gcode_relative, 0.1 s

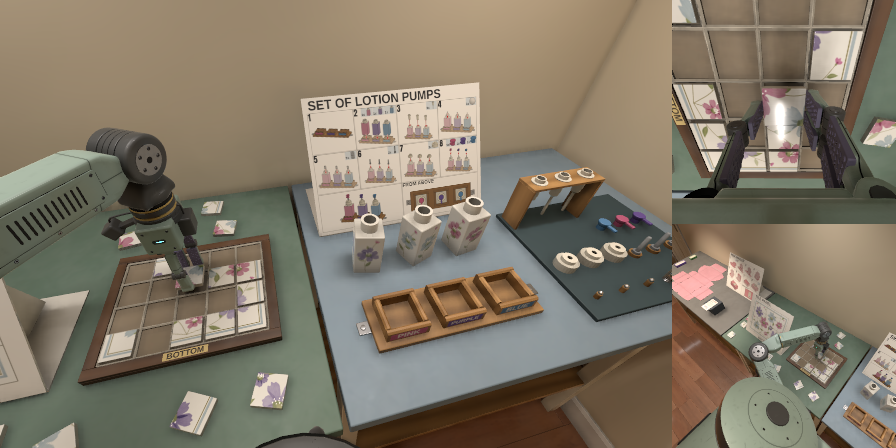R 664 168 49, 0 0 -100, 100 1 0, 47. Base. Camera 237 -19 512, 72 -17 -68, -23 -97 0

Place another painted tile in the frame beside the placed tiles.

G91 G1 X0.0 Y-0.1 Z-3.7 A0.0 B0.0 C0.0 S43.6
